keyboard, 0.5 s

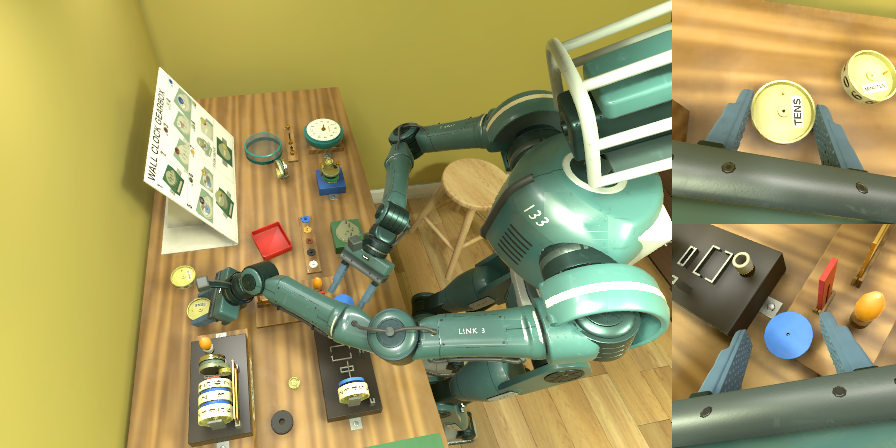R 44 869 468, -46 68 -57, -78 0 63, 66. L -288 896 449, -73 69 1, 1 -1 100, 57. Base. Camera 912, 2 79 62, 100 -2 0

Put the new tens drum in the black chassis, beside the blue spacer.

L> d6 r20 s3 i1 q1 l1 x5
